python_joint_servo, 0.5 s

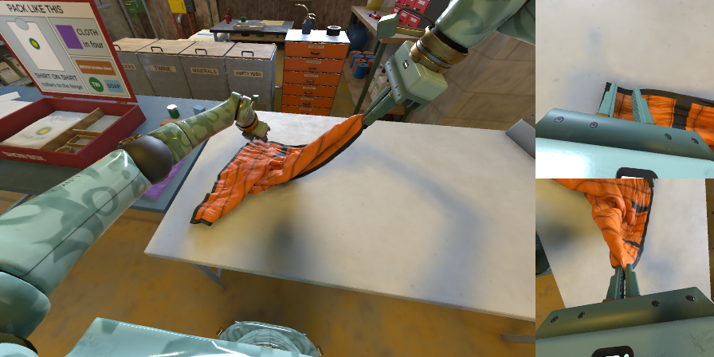R joints 116 42 -84 95 -108 101 -68, 562 -157 257, 17 29 -94, 98 -1 18, 4. L joints 85 11 -72 41 -131 63 -13, 761 117 21, 48 -22 -85, -42 -91 0, 26. Torso joints 238. Base. Head 8 50. Camera 186 11 467, 64 9 -77, 14 -99 0
right.servo_j([2.028, 0.731, -1.474, 1.650, -1.883, 1.763, -1.181])
right.gripper.move(0.004)
left.servo_j([1.477, 0.194, -1.260, 0.719, -2.290, 1.107, -0.231])
left.gripper.move(0.026)
torso.move(0.238)
base.move(0.000, 0.000, 0.000)
head.move(0.140, 0.874)

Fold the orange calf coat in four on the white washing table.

right.servo_j([2.027, 0.732, -1.473, 1.652, -1.884, 1.762, -1.179])
right.gripper.move(0.000)
left.servo_j([1.536, 0.177, -1.293, 0.697, -2.270, 1.235, -0.274])
left.gripper.move(0.048)
